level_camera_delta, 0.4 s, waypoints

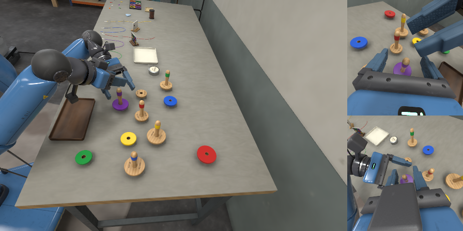R -140 395 496, 45 60 67, 83 0 -55, 42. L -137 462 510, 57 46 -68, -76 0 -65, 88. Camera 558, 11 74 66, 99 -14 0

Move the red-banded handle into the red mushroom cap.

R550472470499502501500 L554463503499528499488
